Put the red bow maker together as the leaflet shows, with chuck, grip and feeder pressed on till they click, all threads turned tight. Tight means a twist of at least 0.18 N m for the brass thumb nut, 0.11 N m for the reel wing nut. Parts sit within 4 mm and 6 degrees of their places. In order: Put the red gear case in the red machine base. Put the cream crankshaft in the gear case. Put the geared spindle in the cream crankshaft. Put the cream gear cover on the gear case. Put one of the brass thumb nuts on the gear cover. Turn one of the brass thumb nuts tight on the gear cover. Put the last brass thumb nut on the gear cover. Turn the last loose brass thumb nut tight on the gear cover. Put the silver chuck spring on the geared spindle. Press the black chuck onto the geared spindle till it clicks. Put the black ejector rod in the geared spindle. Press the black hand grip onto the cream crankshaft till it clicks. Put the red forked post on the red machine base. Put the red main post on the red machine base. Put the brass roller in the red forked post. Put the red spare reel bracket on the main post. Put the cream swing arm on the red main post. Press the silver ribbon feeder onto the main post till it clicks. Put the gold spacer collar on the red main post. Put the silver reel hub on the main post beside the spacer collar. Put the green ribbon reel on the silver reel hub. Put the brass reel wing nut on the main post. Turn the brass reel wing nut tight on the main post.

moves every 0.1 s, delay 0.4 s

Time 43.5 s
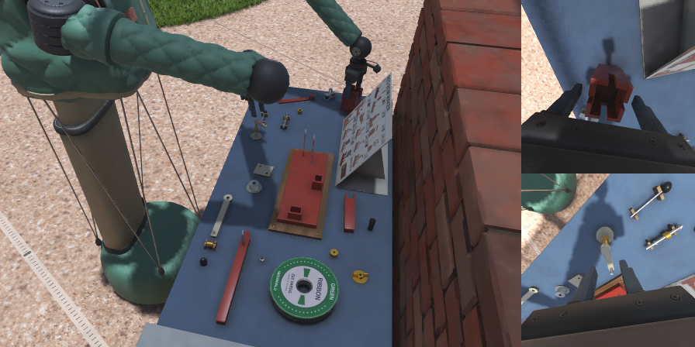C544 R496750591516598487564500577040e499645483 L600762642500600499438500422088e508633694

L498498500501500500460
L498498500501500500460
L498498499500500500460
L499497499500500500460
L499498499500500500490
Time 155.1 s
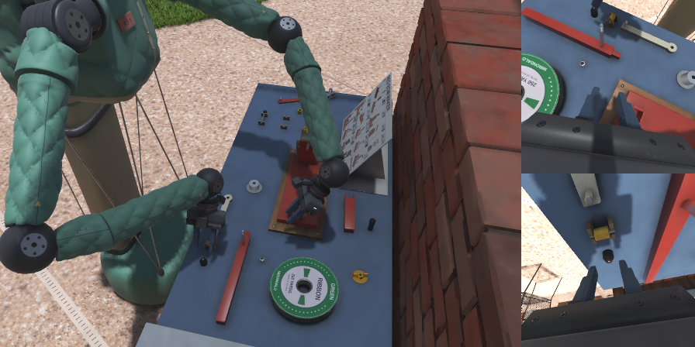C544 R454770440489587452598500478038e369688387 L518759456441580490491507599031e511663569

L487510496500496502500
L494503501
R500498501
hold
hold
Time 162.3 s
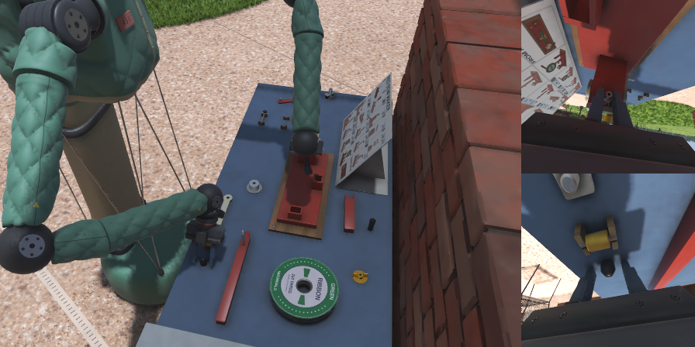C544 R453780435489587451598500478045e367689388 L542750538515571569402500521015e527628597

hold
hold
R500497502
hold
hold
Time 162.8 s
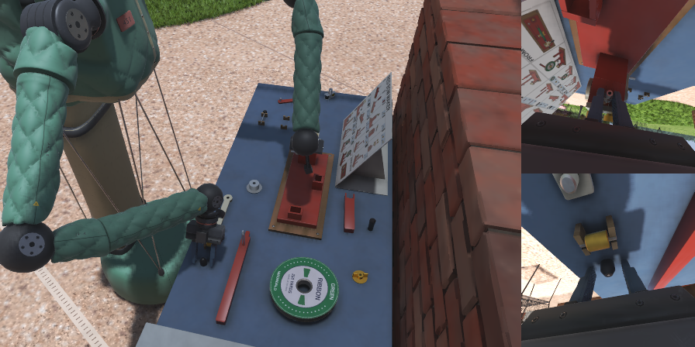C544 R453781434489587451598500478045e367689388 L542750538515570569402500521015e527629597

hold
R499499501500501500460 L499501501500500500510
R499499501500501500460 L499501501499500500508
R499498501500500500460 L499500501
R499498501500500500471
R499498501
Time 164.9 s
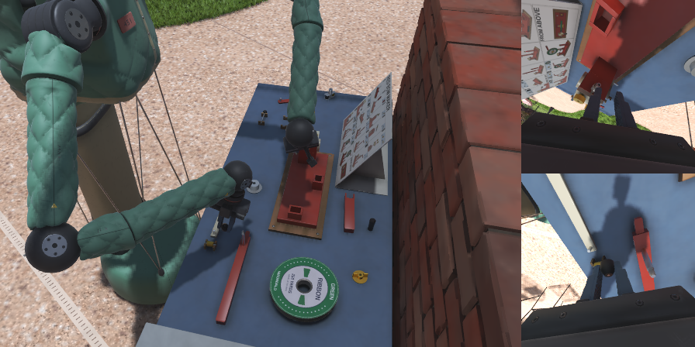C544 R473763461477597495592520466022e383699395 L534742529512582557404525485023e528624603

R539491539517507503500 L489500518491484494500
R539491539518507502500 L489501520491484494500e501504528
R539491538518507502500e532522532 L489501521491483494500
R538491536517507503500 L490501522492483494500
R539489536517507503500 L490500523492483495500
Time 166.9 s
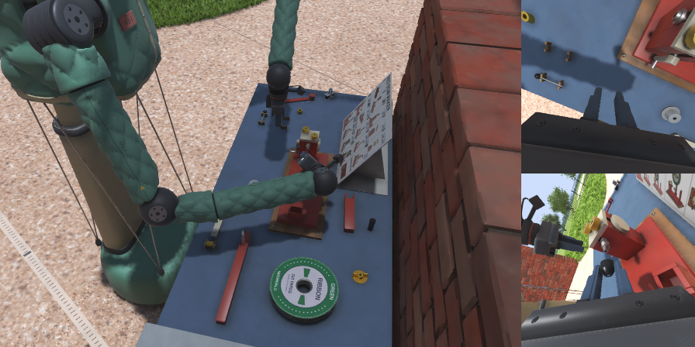C544 R538749526484536592569570484022e422732453 L515749576502600508502508400023e513634685

L493505531493482502500
L493505532493482503500
L492505532493482503500
L493505532494482503500
L493507533494482504500
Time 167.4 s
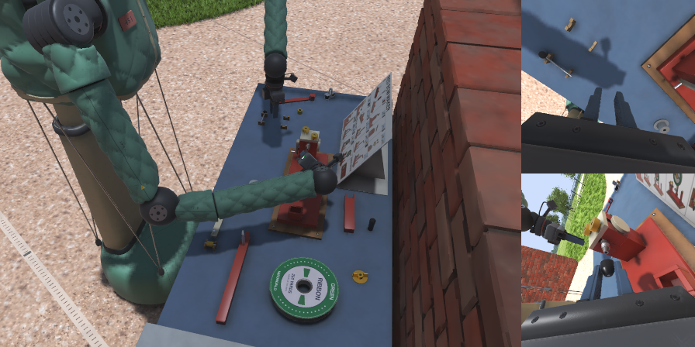C544 R538749526484536592569570484022e422732453 L512752591499600497532497405023e501635703

L494507532494482505500e471498526
L494507532494482505500e472497523
L495506532494482505500e471498522
L494507532494482506500e472498520
L495508531494482506500
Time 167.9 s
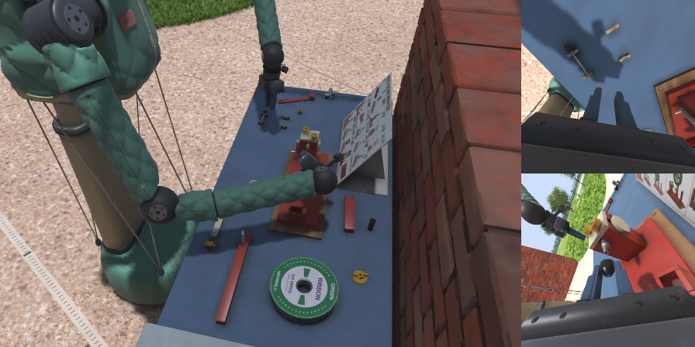C544 R538749526484536592569570484022e422732453 L508756611496598483564489424023e479637726

L496509529494483507500
L496509528494483507500
L498507521496487505500
L498503510498493503500
hold
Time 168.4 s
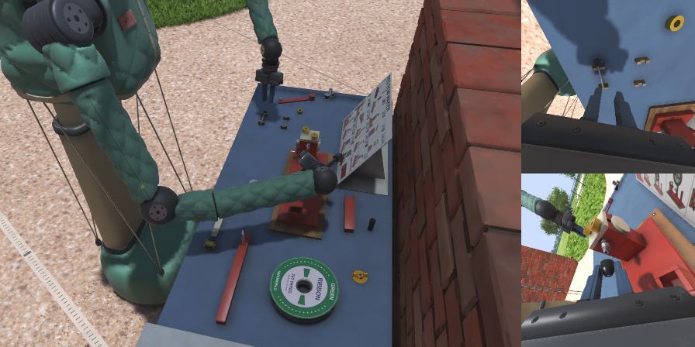C544 R538749526484536592569570484022e422732453 L506760626494596471585489448023e465635736

hold
hold
hold
R498499499 L498498499
R498499498 L497498498
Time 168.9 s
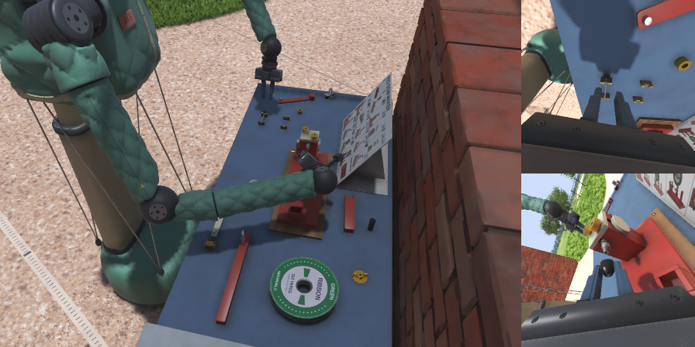C544 R538749526484536592569570484022e422732453 L505763635492593464594494465023e458634740

R498499498
hold
hold
L499504506498493503500
R499498499501500500500 L499509512496487506500
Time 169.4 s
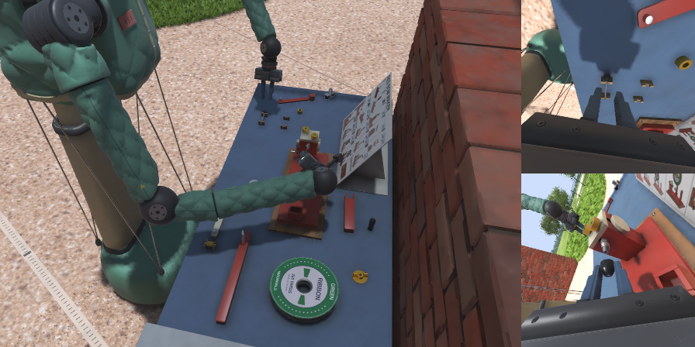C544 R538749526484536592569570484022e422732453 L505763635493593464593494465023e458634740

L499513510497488506500
L498512501498494503500
L498507496499498501500
R499499499
hold
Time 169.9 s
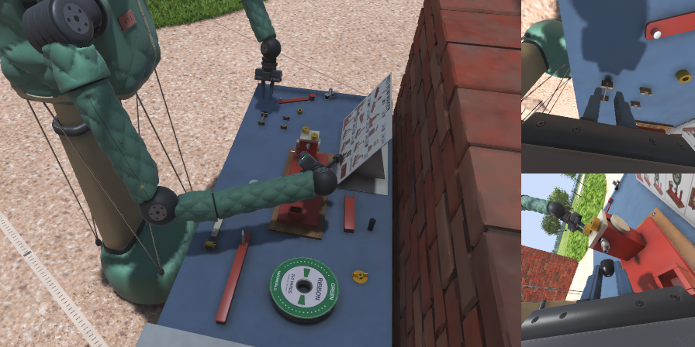C544 R538749526484535592569571485022e422732453 L505766638492591460597498476023e456635741

hold
R500498508499500500500
R502499515 L499499500
R503499516
R502499510
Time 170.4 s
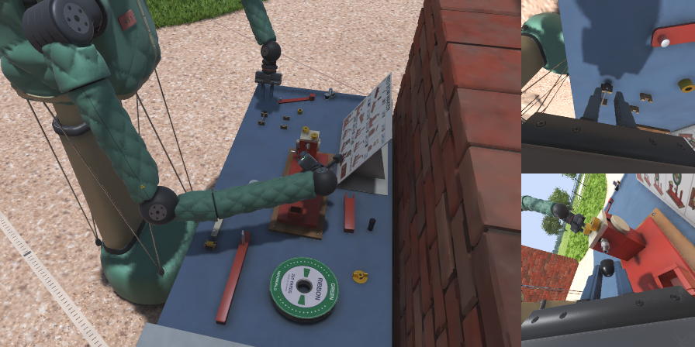C544 R538749526484535592569571485022e422732453 L505769637491591458598500479023e457636740

R501498505
R501498503
R500499501
hold
R497499500
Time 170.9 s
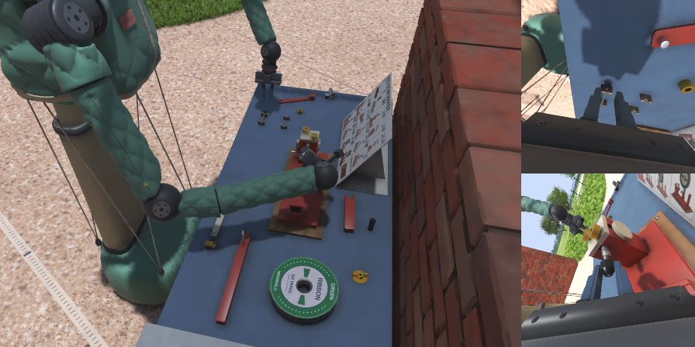C544 R540750532484536592569571484022e424733456 L505769638491591458598500479023e457636740

R497498501
hold
R499497500
hold
R500497499
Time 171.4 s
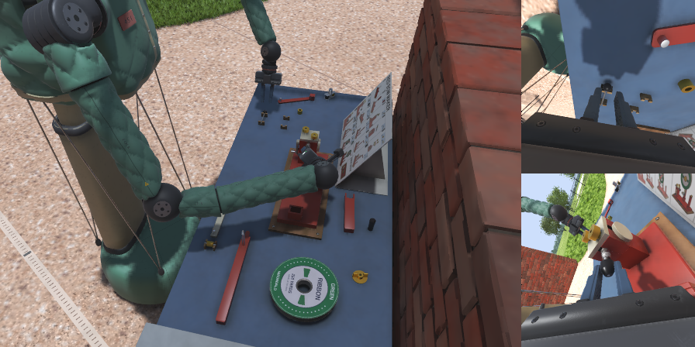C544 R539750533484536592569571484022e424733456 L505769637491591458598500479023e457636740

R501498499
hold
R499499501
R498499501
R498499501
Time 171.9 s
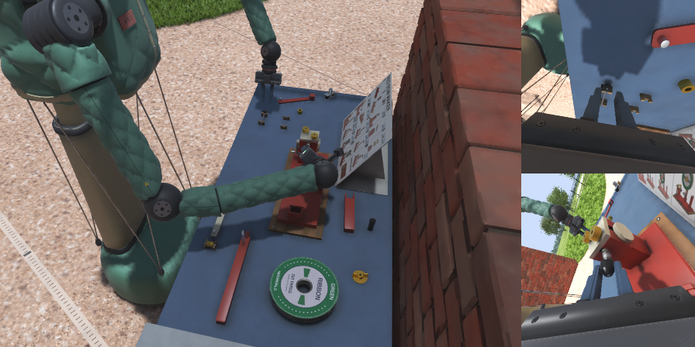C544 R540749533484536592569571484022e424733456 L505769637491591458598500479023e457636740

hold
hold
hold
R500499504
R501498509
R501498510
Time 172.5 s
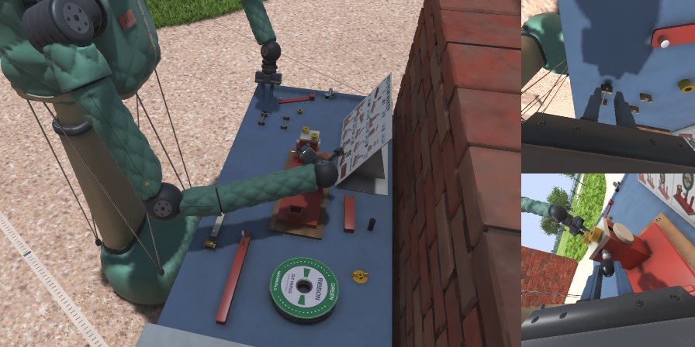C544 R540749534484536592569571484022e424733457 L505769637491591458598500479023e457636740

R501498509
R501498511
R502498514
hold
hold
R501498508 L498509497500500500517
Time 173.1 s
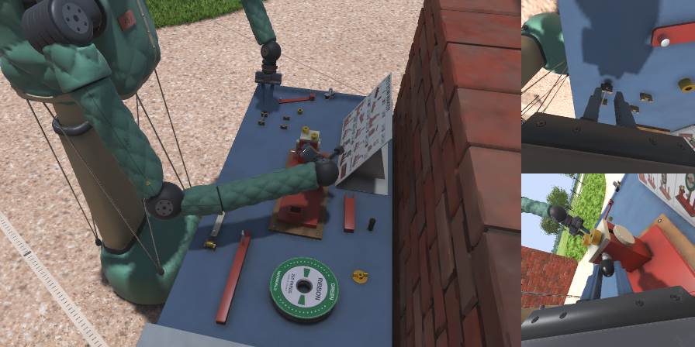C544 R540749535484536592569571484022e425733458 L505769637491591459598500479023e457636740

R500498503 L497518493500501500500e520510487
R499498498 L496521491
R498498495 L497517491
R498498495 L497513492
L497509493
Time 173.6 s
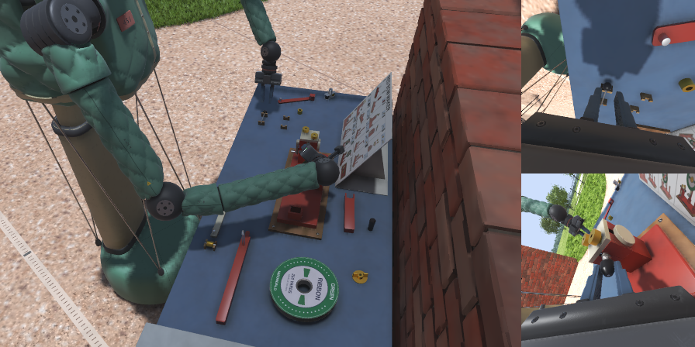C544 R540749536483536592569571484022e426733458 L505772636491591459598500479029e460638738

hold
hold
L499498499
hold
hold
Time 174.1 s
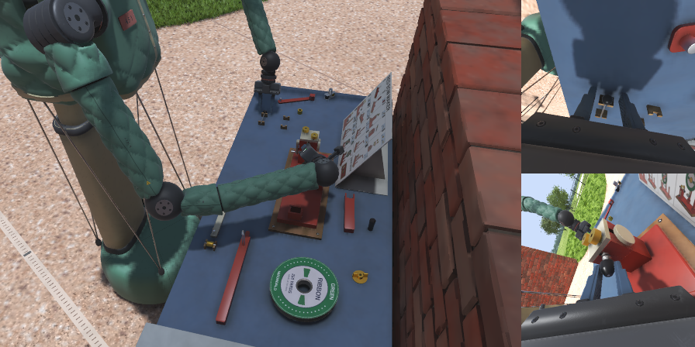C544 R540749535484536592569571484022e425733457 L504780634491591458598500479040e464642735

hold
L498498497
L498498496
hold
hold
hold
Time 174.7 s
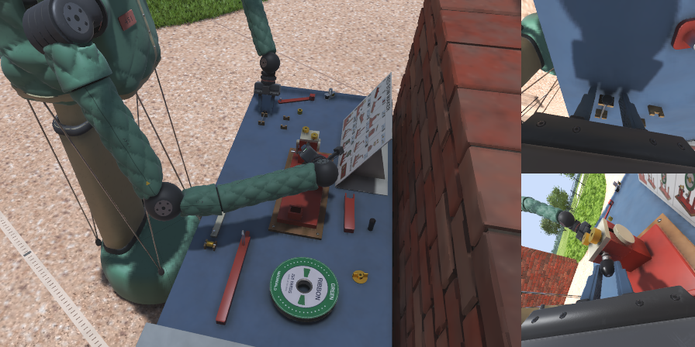C544 R540749535484536592569571484022e424733457 L504780633491591459598500479040e465642735

R499498497500499500510 L499498499501500500460
R499498497500499500509
R499498497500500500500
hold
hold
hold
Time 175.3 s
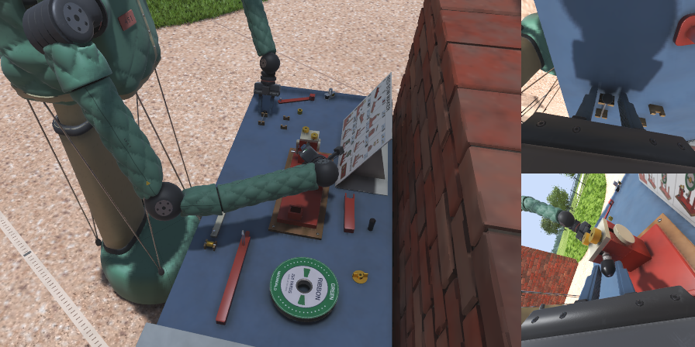C544 R540749535484536592569571485032e425733457 L504780632491591459598500478026e465642734

R500497494 L499493500
R501493484 L499483499
R500491472497499499500 L501472491
R495492461490496498500 L506465479e506492498
R489495453485494497500 L514464470e517492491
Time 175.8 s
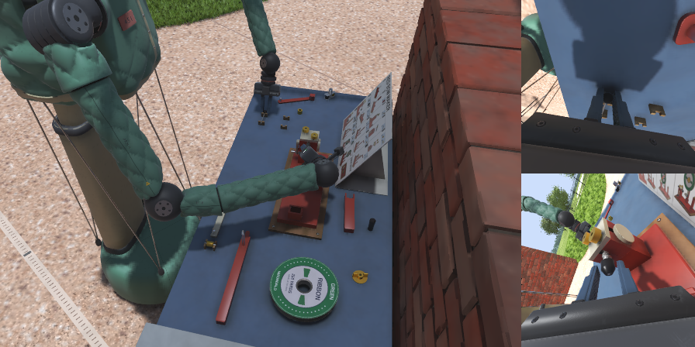C544 R540749534484536592569571485031e425733457 L504780632491591459598500479016e465642734

R483498450483493497500 L523467465
R478500449483493497500 L529472465
R475501449482493497500 L533475466499500500500
R472501449482493497500 L535476466
R470502450482493497500 L536478467e534499473
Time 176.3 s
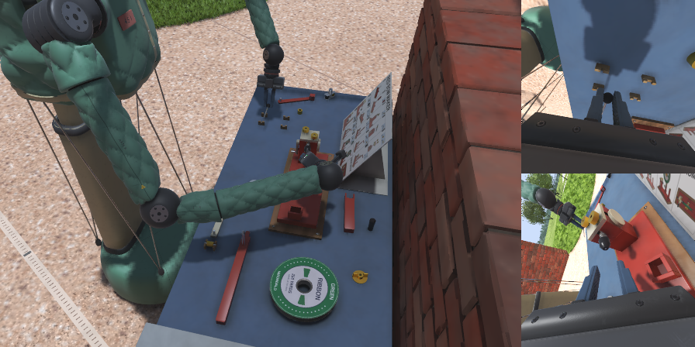C544 R537747513479553582573564477031e424725441 L510763621491591459598500479016e468637733

R469503450482493497500 L538479469e535499470
R469504451483493497500 L539481470e533500470
R468505452483493497500 L541482470e532502469
R467505453482493497500 L542483470e532502467
R467506454482493497500 L539485470e530503467
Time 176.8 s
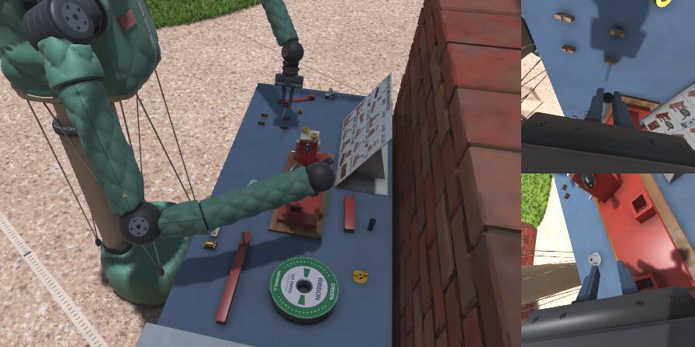C544 R524748489475576560579552468031e417717424 L527753605490591459598500479016e480637725

R469506456483493497500 L530488472e527503468
R468507457483493497500 L518492474
R469507460483493497500 L505495479500500499500
R468508461482493497500 L498498486
R470508463482494497500 L497498494
